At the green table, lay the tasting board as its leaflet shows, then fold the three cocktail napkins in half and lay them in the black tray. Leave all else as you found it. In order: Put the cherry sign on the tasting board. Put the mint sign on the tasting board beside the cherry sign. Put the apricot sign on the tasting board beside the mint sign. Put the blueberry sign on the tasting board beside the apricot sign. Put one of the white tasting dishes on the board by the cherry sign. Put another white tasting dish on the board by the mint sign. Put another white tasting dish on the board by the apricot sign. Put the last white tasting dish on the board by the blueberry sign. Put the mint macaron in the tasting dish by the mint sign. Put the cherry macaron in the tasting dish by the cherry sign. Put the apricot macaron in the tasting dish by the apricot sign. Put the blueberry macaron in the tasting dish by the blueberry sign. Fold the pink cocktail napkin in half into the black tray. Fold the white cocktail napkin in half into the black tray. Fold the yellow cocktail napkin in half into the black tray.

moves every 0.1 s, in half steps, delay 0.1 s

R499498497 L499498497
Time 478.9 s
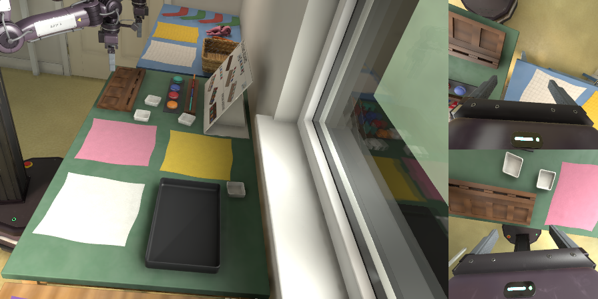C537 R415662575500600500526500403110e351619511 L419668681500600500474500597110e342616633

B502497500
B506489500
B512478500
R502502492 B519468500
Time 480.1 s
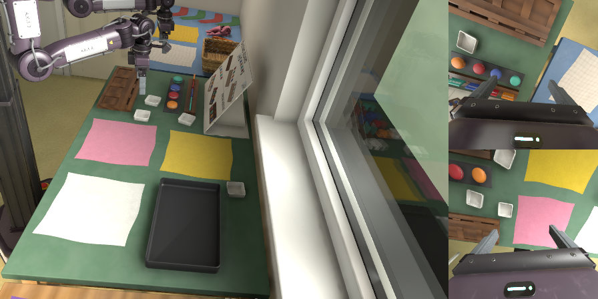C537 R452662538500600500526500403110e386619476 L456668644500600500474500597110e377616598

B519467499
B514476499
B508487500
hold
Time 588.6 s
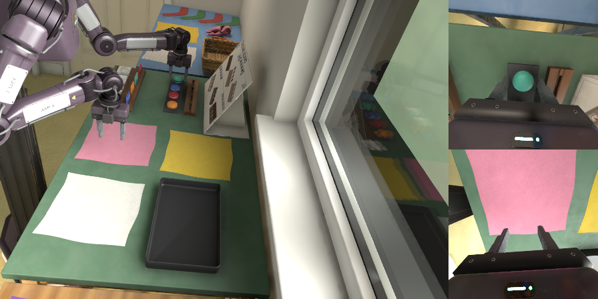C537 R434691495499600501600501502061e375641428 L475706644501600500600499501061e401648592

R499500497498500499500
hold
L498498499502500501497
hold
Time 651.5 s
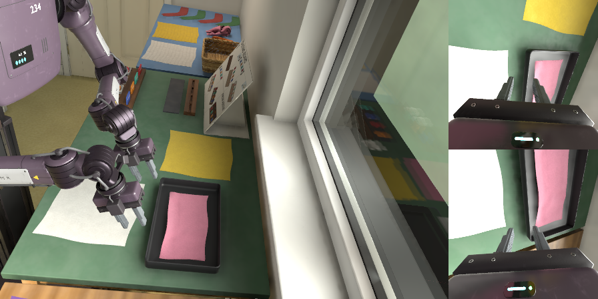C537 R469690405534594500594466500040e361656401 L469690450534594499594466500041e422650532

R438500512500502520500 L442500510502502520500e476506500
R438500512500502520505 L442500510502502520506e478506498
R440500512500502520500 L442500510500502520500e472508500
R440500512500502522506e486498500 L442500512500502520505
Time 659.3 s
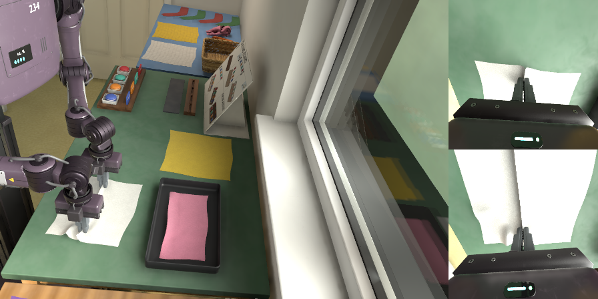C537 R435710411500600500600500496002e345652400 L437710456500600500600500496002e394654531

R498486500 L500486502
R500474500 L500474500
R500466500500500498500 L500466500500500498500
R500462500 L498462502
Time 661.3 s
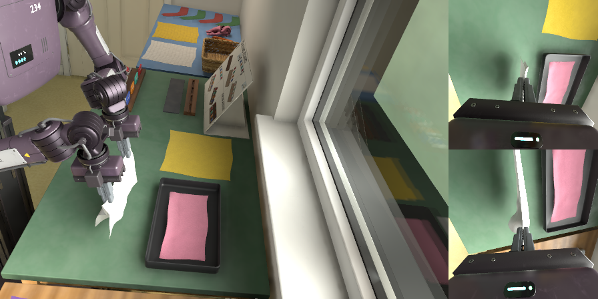C537 R456673409519598500598481498002e362656403 L457673453519598500598481498002e425648533

R546478494500500488500 L546480494500498488500
R548482494500500490500 L548482496500498490500
R548484494500498492500 L546484496500500492500
R550488496500498494500 L548488496500500494500
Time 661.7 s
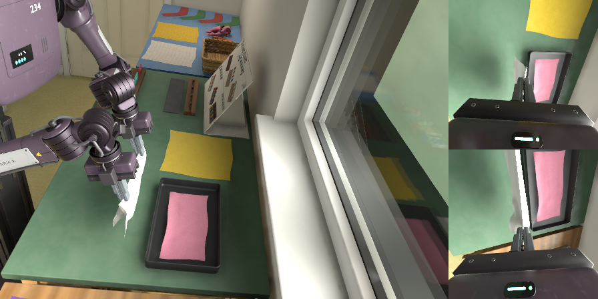C537 R468668407528596499596472498002e373656403 L469668452528596500596472498002e430647530

R550492496 L548494496
R550496496 L548496496500498498500
R550498496 L550498496
R550498496 L550498496
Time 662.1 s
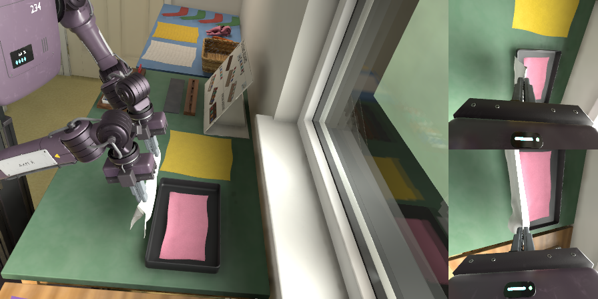C537 R478667406529596500596471499002e381655404 L478667451529596500596471499002e430648526

R550498496 L548498496e510500472
R550498496500498498500 L548498496e512500472
R550498496 L548500498e510500470
R550498496 L550498498500498500500
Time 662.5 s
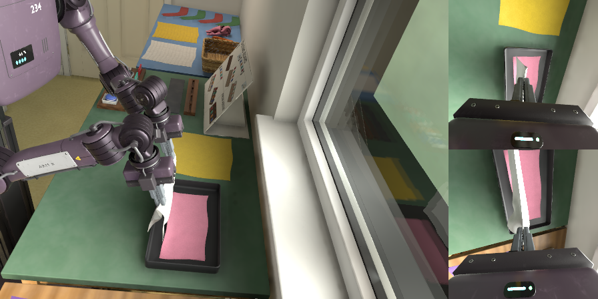C537 R491667405529596500596471500002e394653404 L491667450529596500596471499002e433648518

R550498496 L548498496
R550498496 L548500496
R550498496 L548498496
R550498496500498500500 L548498496500498498500
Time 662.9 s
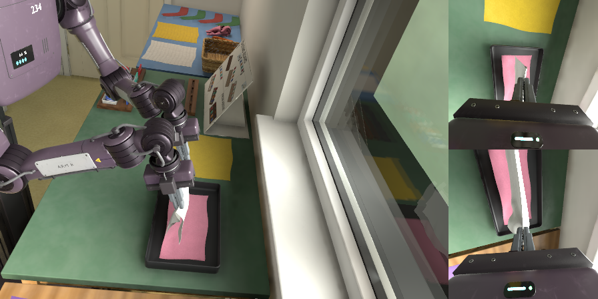C537 R503667405529596500596471500002e404648404 L503667449529596500596471500002e435647511

R550500496 L550498496
R550504496 L548504498
R546508496 L546508498
R540516498 L538518498
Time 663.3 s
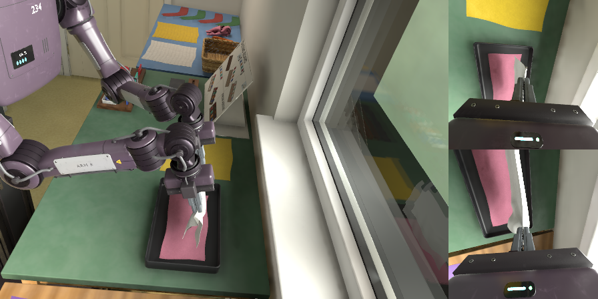C537 R513668404529596500596471501002e411644403 L513668449529596501596471501002e437646506

R530524498 L530524498
R518528498 L518528498
R508528498 L508526500
R502522500500498498500 L502522500
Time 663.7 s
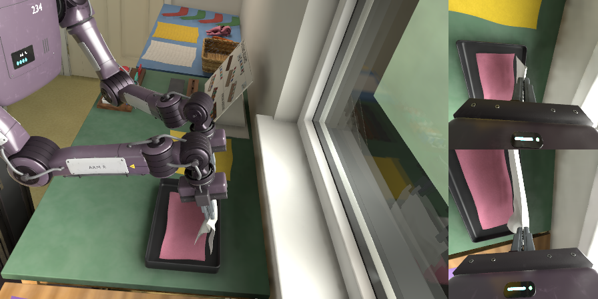C537 R521674403529596500596471501002e416641402 L520674448529596501596471501002e437645501

R498516500 L500516502
hold
R498502500 L498502502
hold
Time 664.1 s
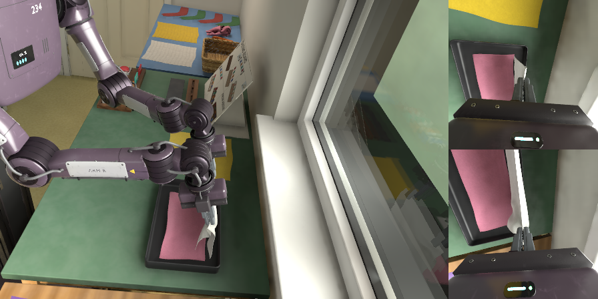C537 R521677403529596501596471502002e415641402 L521677448529596500596471501002e436646501

L498500500500498500500
L498498500
hold
hold
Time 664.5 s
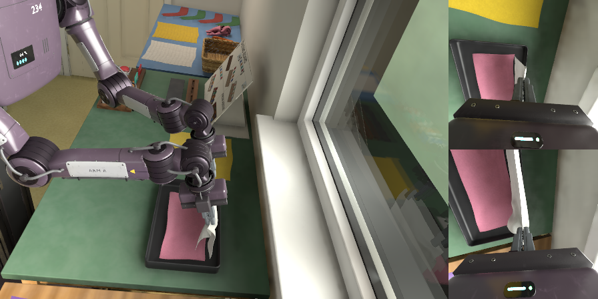C537 R521677403529596501596471502002e415641402 L521677448529596501596471502002e436646501

hold
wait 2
R500500500 L500500502
R504504500 L504504502
R508506500 L508506500
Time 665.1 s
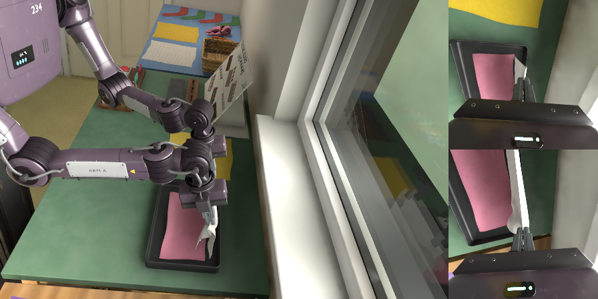C537 R521677403529596501596471502002e416641402 L521677448529596501596471502002e436646501

R510508500 L510508500
R506510500 L508512500
R502516500 L502514500
R494518500 L492516502
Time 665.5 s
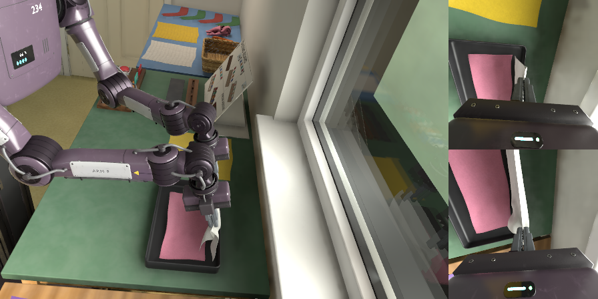C537 R524680403529596501596471502002e417640402 L523680448529596501596471502002e436645499

R484516500 L484516502
R478512500500500498500 L478512502500500498500
R474508500500500496500 L476508500500500496500
R472506500498500496500 L476506500500500496500
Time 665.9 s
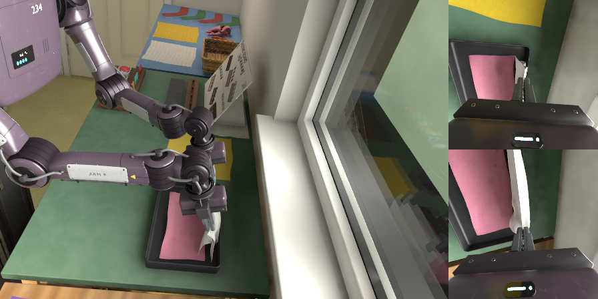C537 R521684403530595501595470502002e413643402 L520683448530595500595470501002e433648501

R474504500 L474506500500500496500
R476506500500500496500 L474506502500500496500
R476508500 L476508500500500496500
R476512500500500496500 L478510500500500496500
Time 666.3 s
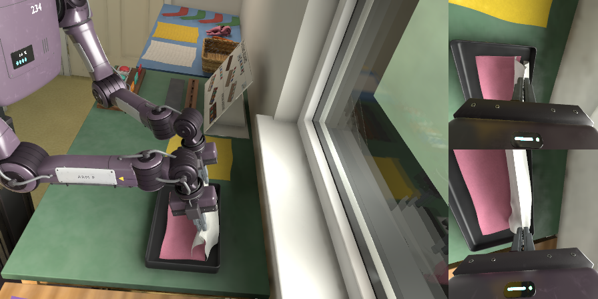C537 R515685403533594500594467502002e407647402 L515685448533594500594467501002e430650505

R478514500500500494500 L476514500500500496500
R478514500500500494500 L478512500500500494500
R480510500500500494500 L480510500500500494500
R482508500 L484510502500500496500
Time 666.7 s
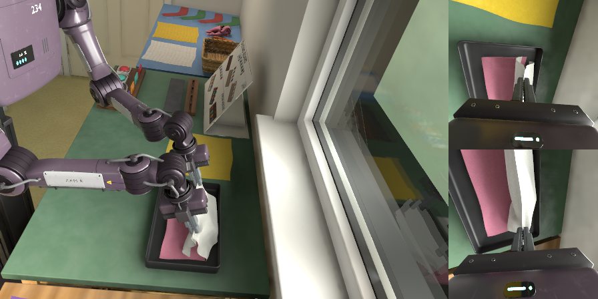C537 R511688403536593500593464502002e400650401 L510688448537593500593463501002e427651508

R486508500500500496500e486506508 L486508500
R490506500 L488506500500500498500
R492504500 L492504502500500496500
R494502500 L494502502
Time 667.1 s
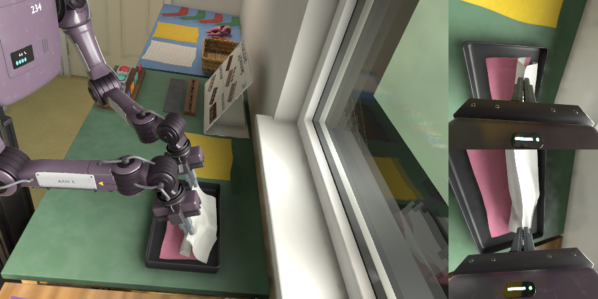C537 R509690403538592501592462501002e397651402 L508690448538593500592462501002e425652510

hold
L498498500
hold
hold
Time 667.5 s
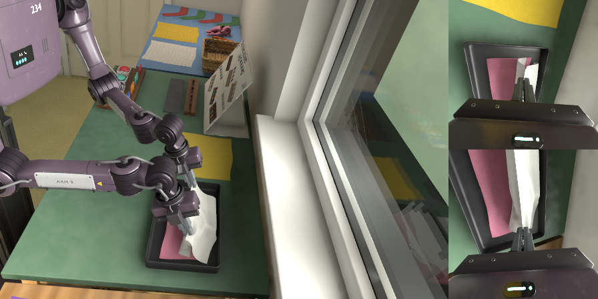C537 R508690403538592500592462502002e397652402 L507690448539592500592461501002e425652510

hold
hold
hold
hold
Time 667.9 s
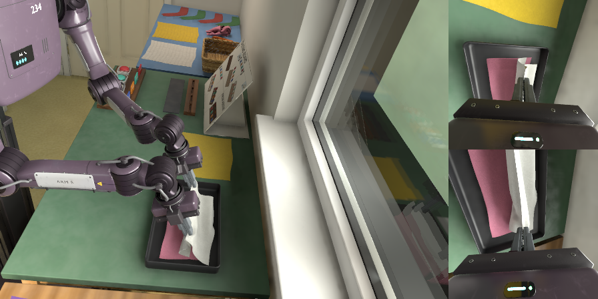C537 R508690403538592500592462502002e397652402 L507690448539592500592461501002e425652510

hold
hold
R502492500500500498500 L502492500
R506484500500500496500 L506484500500500498500
R508478500500500496500 L508478502500500496500
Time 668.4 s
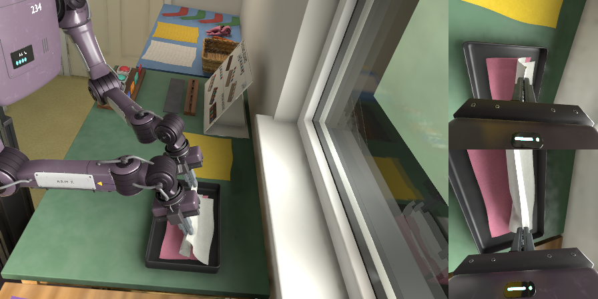C537 R509689403540592500592460502002e397651402 L508689448539592500592461501002e426652510

R510474500500500496500 L510474502500500496500
R514468500500500494500 L514470502500500496500
R516462500500500494500 L516464500500500494500
R518460500500502494500 L518460500500500492500
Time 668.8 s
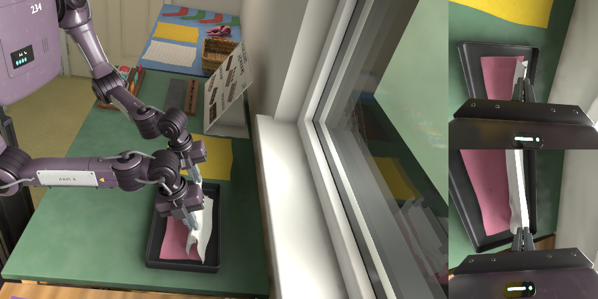C537 R512684403542591501591458502002e398651402 L511684448542591500591458501002e428651511

R520460500500502494500 L520460502502500492500
R524462500500500492500 L522462502502500494500
R528466500500500492500 L528464500500500494500
R532470500500500492500 L532470500500500492500
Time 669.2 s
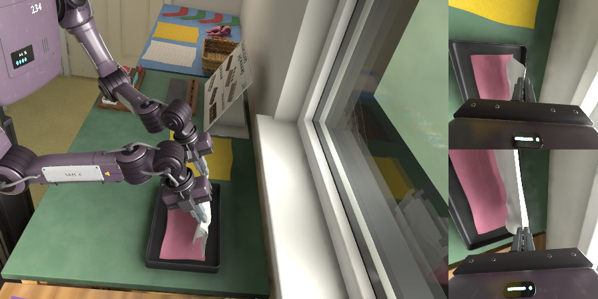C537 R518675403547588501588453501002e404649402 L517674448547588501588453501002e434648511

R536476500500500492500 L536478500500500492500
R538482502500500492500 L540482502500500492500e514492474
R540486502500500492500 L540486502500500492500
R542490500500500490500 L542490500500500490500
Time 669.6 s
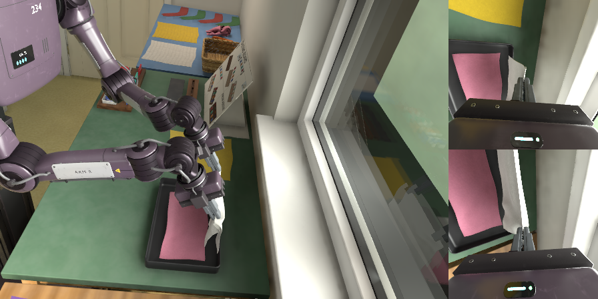C537 R525671403551586501586449501002e408646402 L525671448551586500586449501002e436646509

R542494500500500490500 L542494500500500490500
R536506500 L536506502
R528516500500500496500 L528516502500500496500
R518520500 L518522502
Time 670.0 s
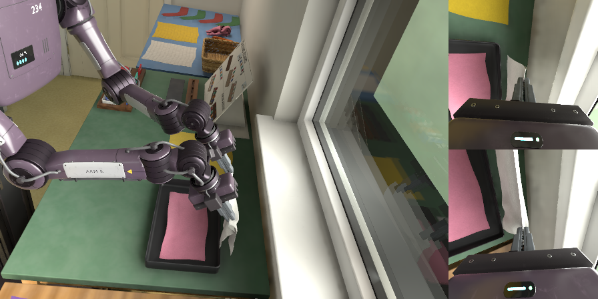C537 R535672403555583501583445501002e414642402 L534672448555583501583445501002e438645505

R508520500 L508522500
R500518500 L502518500
R498514500 L498512502
R498508500 L498506502
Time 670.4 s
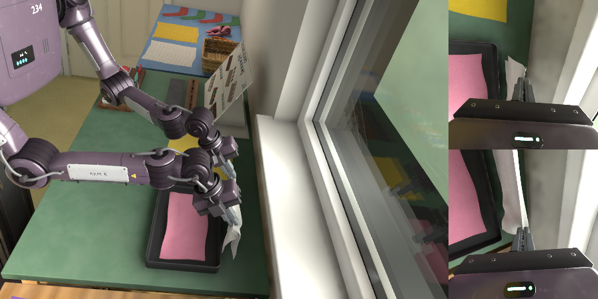C537 R537676403556583501583444501002e415641401 L536676448556583501583444501002e437646503

hold
R498498500
hold
hold
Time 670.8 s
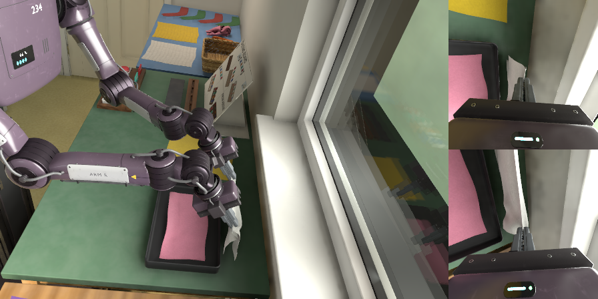C537 R537677403556583501583444501002e415641401 L536677448556583501583444501002e437646502

hold
hold
hold
hold
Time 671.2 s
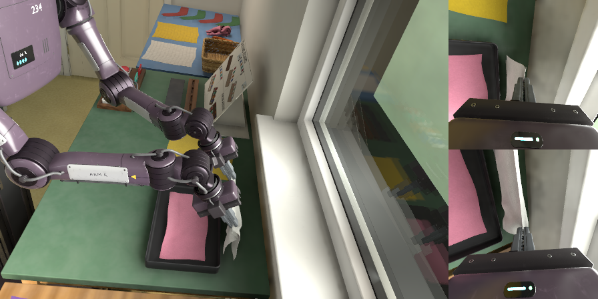C537 R537677403556583501583444501002e415641401 L536677448556583501583444501002e437646502

hold
hold
hold
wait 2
R496502500 L496502500
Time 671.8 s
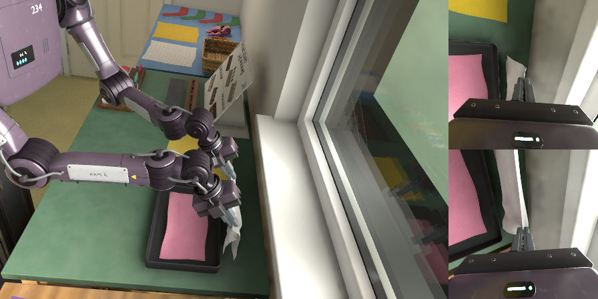C537 R537677403556583501583444501002e415641401 L536677448556583501583444501002e437646502

R492506500 L492506500
R488510500 L488510500
R486510500 L488510500
R484512500 L484512500
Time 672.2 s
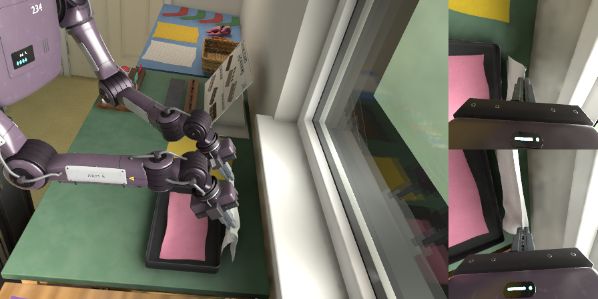C537 R535679404556583501583444501002e414642401 L535679448556583501583444501002e436646503

R480514500 L480514500
R476514500 L476514500
R474510500 L474510500
R472510500 L472510500
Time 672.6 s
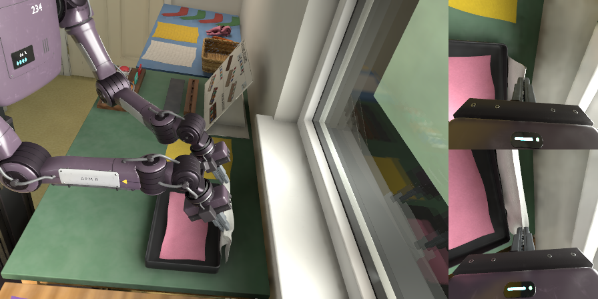C537 R531682403556583501583444501002e410645401 L531682448556583501583444501002e433648505

R472510500 L472510500
R474510500e480510506 L474510502
R474510500 L474510500
R472510500 L472510500
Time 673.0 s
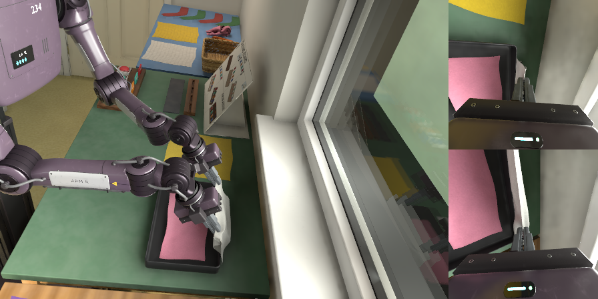C537 R525685403556583501583444501002e403649402 L524685448556583501583444501002e430650508

R472510500 L472510500
R472512500 L472510500
R472510500 L472510500
R474510500 L472510500
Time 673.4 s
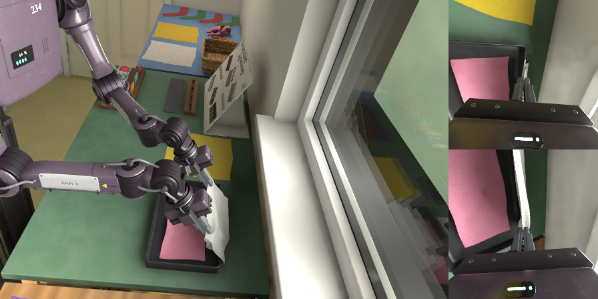C537 R520687403556583501583444501002e399651401 L519688448556583501583444501002e428650510

R474512500 L474510500
R474512500 L474512502
R474512500 L474512502
R472512500 L474512500
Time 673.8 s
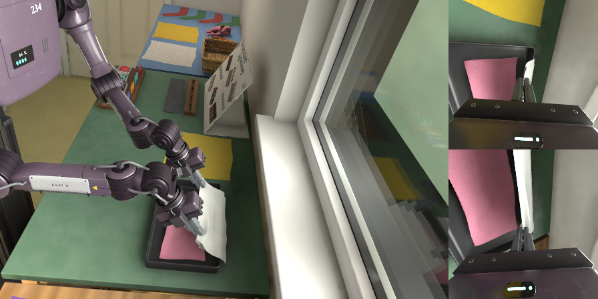C537 R515690403556583501583444501002e394653401 L514690448556583501583444501002e426651513

R474512500 L474512500
R474514500 L474512500
R474512500 L474514500e488504500
R474512500 L474514500e486504498
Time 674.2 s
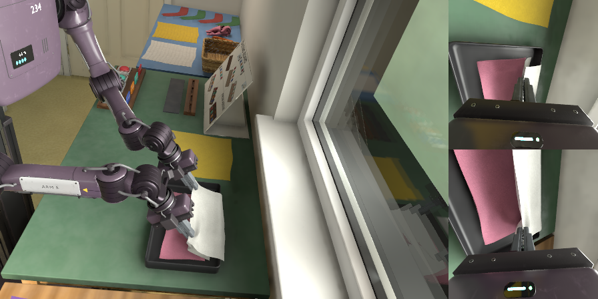C537 R508694403556583501583444501002e387655401 L508694448556583501583444501002e424652516

R474512498 L474512500
R476514498 L476512500
R476516500 L476514500
R476514500e480504506 L476516500
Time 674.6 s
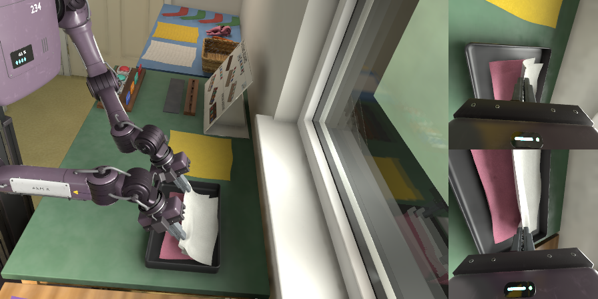C537 R503697403556583501583444501002e382655400 L503697448556583501583444501002e421653517

R474516500 L474516500
R476516500 L474516502
R476514500 L476514502
R478514500 L478514500
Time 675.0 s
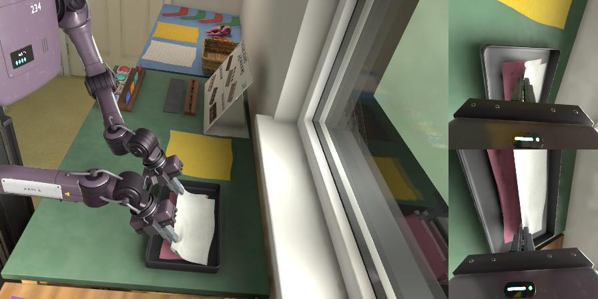C537 R499700403556583501583444501002e378656401 L498700448556583501583444501002e420653518

R480514500 L480514500
R482512500 L482512500
R484510500 L484510500
R488508500 L488506500
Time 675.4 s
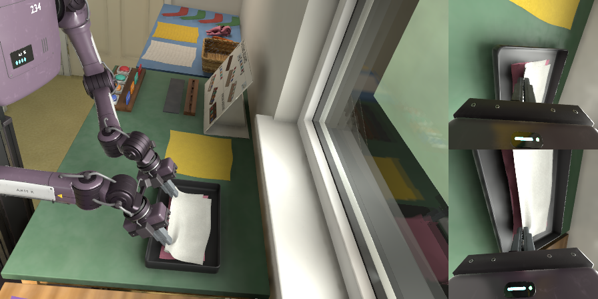C537 R495704403556583501583444501002e373656401 L494703448556583501583444501002e418654519

R492504500 L492504502
L496502502
R498500502
hold
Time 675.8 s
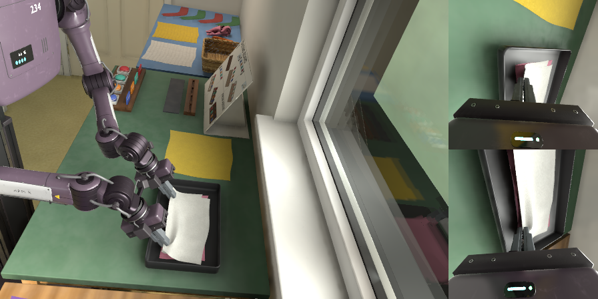C537 R494705403556583501583444501002e372656401 L493705448556583501583444501002e417654520

R498498500
L498498500
R498498500500500500512 L498498500500500500512
hold
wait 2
